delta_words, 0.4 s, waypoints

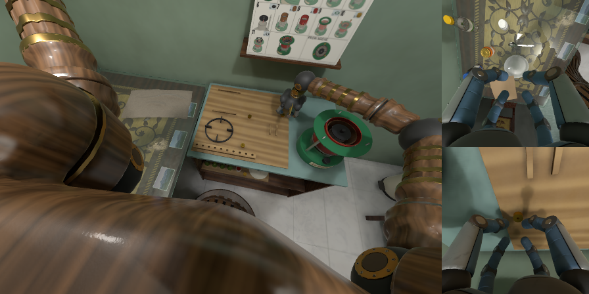R 411 736 603, 15 96 24, -43 -15 89, 44, tips 0 -32 178, 32 0 179, 0 32 179, -32 0 178. L -694 345 168, -1 100 0, 69 0 72, 50, tips 0 35 179, 35 0 178, 0 -34 179, -35 0 179. Base. Camera 1556, 0 91 42, 100 0 0

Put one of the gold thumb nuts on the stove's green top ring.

R left 3 down 1 near 3 tipnear 5 ccw 17 tipright 2 close 7t500503499i495500498m500494498r505500498 L right 0 open 1t500500500i500500500m500500500r501500500 B500500500
